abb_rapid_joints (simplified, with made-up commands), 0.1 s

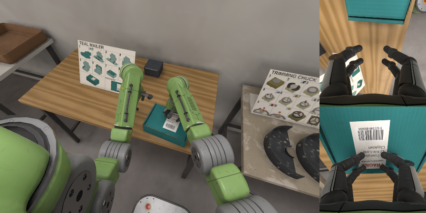R joints -31 27 42 23 33 -108 -18, 566 90 874, 6 0 -100, 11 99 0, 36, tips 18 -26 146, 18 27 146, -18 26 147, -18 -26 147. L joints 10 0 43 77 48 -139 37, 544 300 939, 18 12 -98, -98 8 -18, 48, tips 18 32 147, 18 -32 147, -18 -32 147, -18 32 147. Torso joints 744. Base. Camera 102 23 1582, 57 19 -80, 31 -95 0
T_ROB_R: MoveAbsJ [-31.5,27.0,41.8,22.9,32.8,-108.1,-17.7], v10, fine, tool0;
T_ROB_R: g_MoveTo 36.2;
T_ROB_R: Set_thumb [18.0,-25.6,146.4];
T_ROB_R: Set_index [18.4,26.6,146.3];
T_ROB_R: Set_middle [-18.4,25.9,146.9];
T_ROB_R: Set_ring [-18.4,-25.7,146.6];
T_ROB_L: MoveAbsJ [9.8,-0.3,43.3,77.1,47.9,-138.8,37.1], v10, fine, tool0;
T_ROB_L: g_MoveTo 48.5;
T_ROB_L: Set_thumb [18.3,32.3,146.9];
T_ROB_L: Set_index [18.4,-32.2,146.8];
T_ROB_L: Set_middle [-18.4,-31.9,146.8];
T_ROB_L: Set_ring [-18.4,32.1,146.7];
Set_torso [743.6];
Set_base [0.0,0.0,0.0];

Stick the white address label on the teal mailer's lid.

T_ROB_R: MoveAbsJ [-31.5,26.8,42.3,22.8,33.0,-108.6,-17.6], v30, fine, tool0;
T_ROB_R: g_MoveTo 36.0;
T_ROB_R: Set_thumb [18.0,-25.9,146.5];
T_ROB_R: Set_index [18.4,25.6,146.4];
T_ROB_R: Set_middle [-18.4,25.2,146.8];
T_ROB_R: Set_ring [-18.4,-25.6,146.5];
T_ROB_L: MoveAbsJ [9.8,-0.1,43.1,77.0,47.8,-138.6,37.0], v10, fine, tool0;
T_ROB_L: g_MoveTo 49.0;
T_ROB_L: Set_thumb [18.3,32.1,146.9];
T_ROB_L: Set_index [18.4,-32.4,146.8];
T_ROB_L: Set_middle [-18.4,-31.5,146.8];
T_ROB_L: Set_ring [-18.4,32.5,146.7];
